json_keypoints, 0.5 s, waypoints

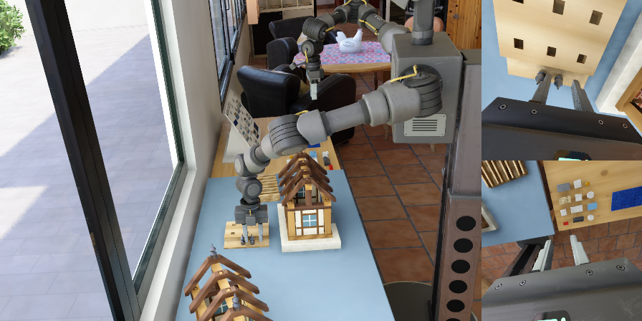R 440 -398 336, 0 0 -100, 23 -97 0, 34. L 589 257 32, 1 0 -100, -98 -18 -1, 39. Base. Camera 210 1583 978, 26 -87 -42, -97 -24 -10
{"right": {"points": [440.3, -398.5, 456.1, 433.9, -372.0, 336.2, 446.4, -424.3, 336.0]}, "left": {"points": [588.3, 256.6, 152.3, 559.9, 251.2, 32.1, 618.3, 262.1, 32.5]}, "base": [0.0, 0.0, 0.000]}

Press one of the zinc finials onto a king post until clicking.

{"right": {"points": [440.2, -398.7, 456.1, 433.8, -372.1, 336.2, 446.4, -424.3, 335.9]}, "left": {"points": [588.5, 256.4, 154.3, 578.2, 254.5, 34.3, 598.2, 258.5, 34.3]}}
